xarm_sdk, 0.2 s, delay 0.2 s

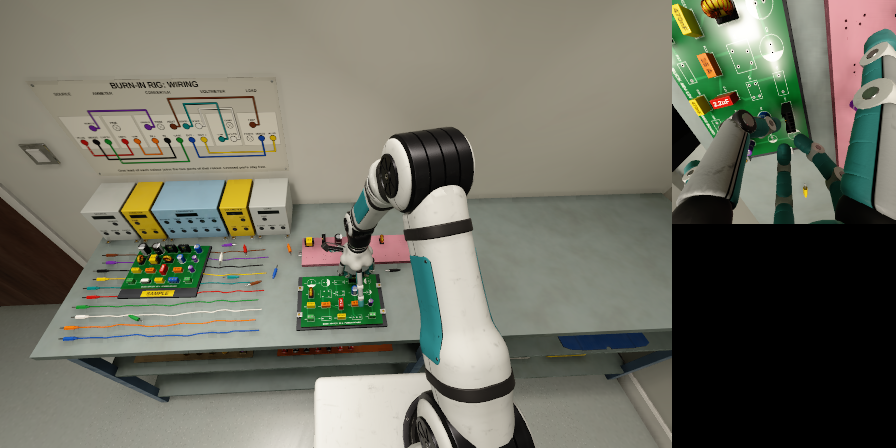R 535 99 84, 0 0 -100, 37 -93 0, 25, tips 0 -20 146, 111 -36 130, 12 17 146, -12 17 146, -110 -36 132. Base. Camera 20 185 921, 66 -3 -75, -4 -100 0
arm.set_servo_cartesian([535.3, 98.8, 84.3, 180.0, 0.2, 22.0])
arm.set_gripper_position(132)
arm.move_thumb(0.0, -19.8, 145.8)
arm.move_index(111.3, -36.2, 130.4)
arm.move_middle(12.4, 16.6, 145.8)
arm.move_ring(-11.9, 16.6, 145.8)
arm.move_little(-110.2, -36.1, 131.6)
base.move(0.0, 0.0, 0.0)

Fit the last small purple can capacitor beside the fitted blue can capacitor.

arm.set_servo_cartesian([640.8, 90.3, 76.9, 180.0, 0.0, 56.1])
arm.set_gripper_position(114)
arm.move_thumb(0.0, -16.5, 144.9)
arm.move_index(111.8, -36.8, 130.0)
arm.move_middle(10.3, 14.5, 144.9)
arm.move_ring(-10.2, 14.3, 144.8)
arm.move_little(-111.2, -36.2, 130.5)
base.move(0.0, 0.1, 0.0)
